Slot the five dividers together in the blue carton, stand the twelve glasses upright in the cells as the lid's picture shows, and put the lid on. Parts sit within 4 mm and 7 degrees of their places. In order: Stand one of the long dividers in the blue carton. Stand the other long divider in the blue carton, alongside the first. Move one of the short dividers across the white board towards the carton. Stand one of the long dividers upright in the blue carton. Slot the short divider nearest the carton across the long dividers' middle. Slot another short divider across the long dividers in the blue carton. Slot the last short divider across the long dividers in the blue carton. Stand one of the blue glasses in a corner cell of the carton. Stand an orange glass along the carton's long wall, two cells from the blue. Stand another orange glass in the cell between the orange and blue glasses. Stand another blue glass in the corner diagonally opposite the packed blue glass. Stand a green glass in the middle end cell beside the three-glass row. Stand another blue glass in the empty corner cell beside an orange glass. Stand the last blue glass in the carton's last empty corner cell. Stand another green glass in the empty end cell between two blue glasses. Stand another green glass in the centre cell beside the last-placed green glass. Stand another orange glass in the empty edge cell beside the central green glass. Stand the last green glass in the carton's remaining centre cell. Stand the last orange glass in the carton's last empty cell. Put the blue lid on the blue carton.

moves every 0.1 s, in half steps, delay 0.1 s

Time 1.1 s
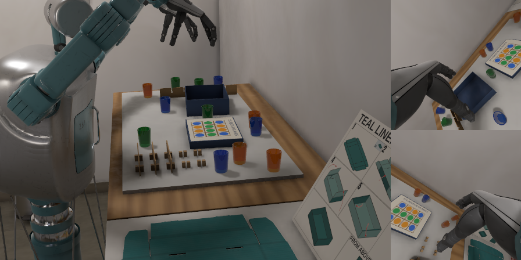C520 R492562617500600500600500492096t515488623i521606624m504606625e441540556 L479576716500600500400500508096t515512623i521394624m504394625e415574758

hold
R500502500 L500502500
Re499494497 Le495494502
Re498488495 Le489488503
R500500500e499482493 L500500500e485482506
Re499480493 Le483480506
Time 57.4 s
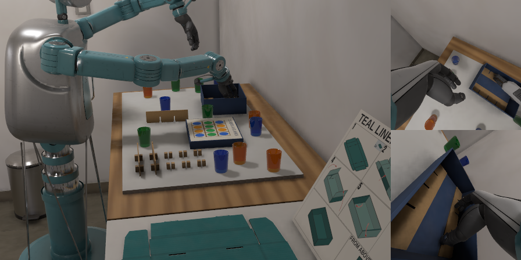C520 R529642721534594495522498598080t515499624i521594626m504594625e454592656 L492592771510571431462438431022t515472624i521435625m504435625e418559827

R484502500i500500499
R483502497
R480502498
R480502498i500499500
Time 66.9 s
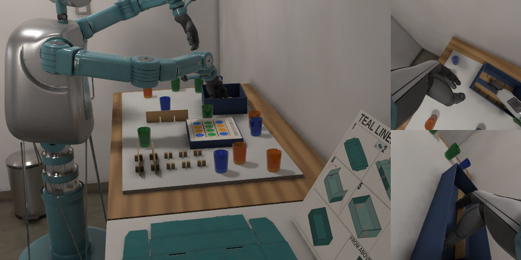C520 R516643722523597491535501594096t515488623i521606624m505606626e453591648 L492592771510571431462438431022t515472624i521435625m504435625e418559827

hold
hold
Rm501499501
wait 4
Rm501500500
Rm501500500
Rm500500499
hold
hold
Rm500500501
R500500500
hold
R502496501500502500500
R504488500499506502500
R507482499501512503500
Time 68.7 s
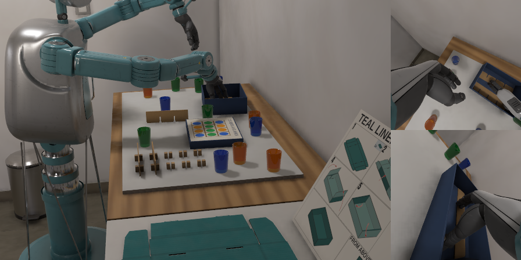C520 R516642722522597490535501593096t515488623i521606624m504606626e453591648 L492592771510571431462438431022t515472624i521435625m504435625e418559827

R512488500502518505500
R516494500502524508500
R518498501504526509500
R516498500505528507500
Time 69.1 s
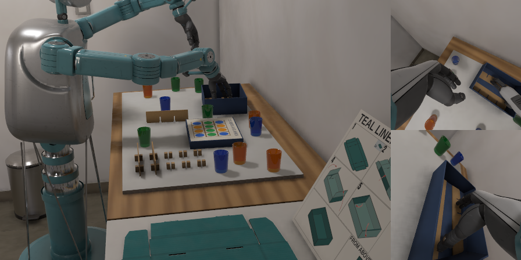C520 R519640721515598489550502586096t515488623i521606624m504606626e454589651 L492592771510571431462438431022t515472624i521435625m504435625e418559827

R515498497503526506500
R514498499503524506500
R513500498504520505500
R509500500503514504500
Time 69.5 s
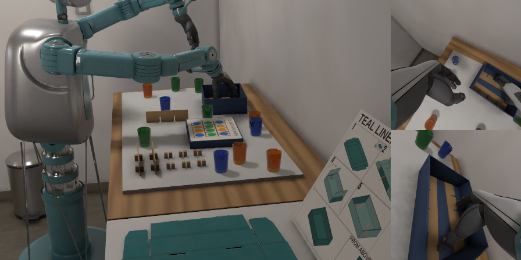C520 R522640721509599490565502576096t515488623i521606624m504606626e454588654 L492592771510571431462438431022t515472624i521435625m504435625e418559827

R504500500
R502500501500502500500
hold
hold
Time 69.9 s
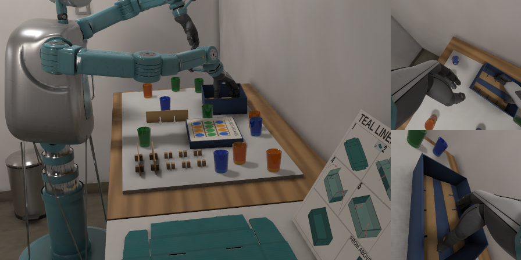C520 R522640721507599490567502574096t515488623i521606624m504606626e454588655 L492592771510571431462438431022t515472624i521435625m504435625e418559827

hold
Ri499500500m500495500
Ri497500500m499474496
Ri495500500m500448477
Ri495500500m501447458
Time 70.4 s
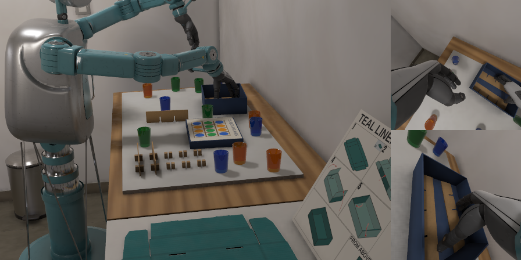C520 R522640721508599490567502574095t515488623i520606624m504590624e454588655 L492592771510571431462438431022t515472624i521435625m504435625e418559827

Rm503465454
Rm502486469
Rm501496487
Rm500499496
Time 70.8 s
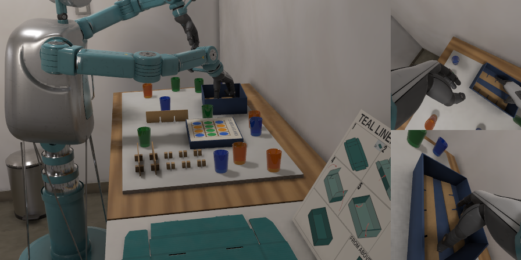C520 R522640721508599490567502574072t515488623i516606624m506544575e454588655 L492592771510571431462438431022t515472624i521435625m504435625e418559827

hold
R502500497502506501500
R505502491503512504500
R508504490503516506500
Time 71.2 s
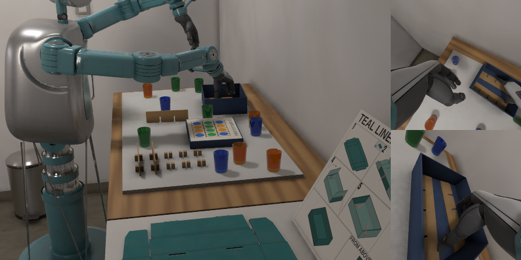C520 R522640720506599491570502571072t515488623i516606624m506544574e454588654 L492592771510571431462438431022t515472624i521435625m504435625e418559827

R508506490503518506500
R506506490504518505500
R507504488503516504500
R504508493502510501500
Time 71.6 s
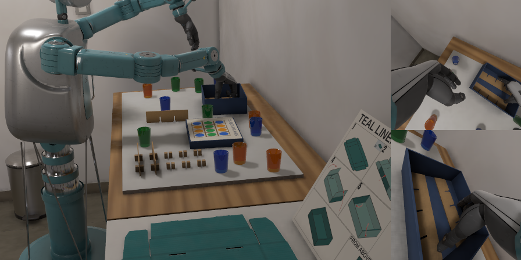C520 R524641718501600493578504562072t515488623i516606624m506544574e454589655 L492592771510571431462438431022t515472624i521435625m504435625e418559827

R501512498
R496510500
R491504500
R484500500e501492487
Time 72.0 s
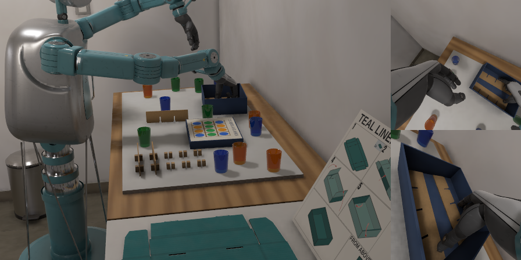C520 R523643718501600493579503561072t515488623i516606624m506544574e454590654 L492592771510571431462438431022t515472624i521435625m504435625e418559827

R479500500
R482498499
R485500498t501502501i500498501
R492492502501504503500t500507501i499492502
